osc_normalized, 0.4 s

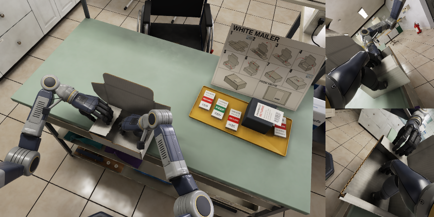R 518 -27 867, 2 1 -100, 0 100 1, 74, tips 15 0 124, 21 89 126, 4 91 125, -13 92 122, -27 94 107. L 506 104 923, -1 -52 -85, 1 85 -52, 63, tips 15 -8 124, 21 -85 126, 4 -86 126, -12 -86 122, -27 -88 109. Base. Camera 159 -271 1753, 51 17 -84, 37 -93 4

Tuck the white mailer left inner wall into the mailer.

[0.000, 0.000, 0.000, 0.000, 0.000, 0.000, -0.52, 0.000, 0.000, 0.000, 0.000, 0.000, 0.000, 0.000, 0.000, 0.000, 0.000, 0.000, 0.000, 0.000, 0.000, 0.000, 0.000, -0.023, -0.053, 0.368, 0.000, 0.001, -0.11, 0.003, -0.061, -0.003, 0.000, 0.029, -0.003, 0.000, 0.012, -0.001, 0.000, 0.029, 0.000, 0.000, 0.022, 0.000, 0.000, 0.000, 0.000]
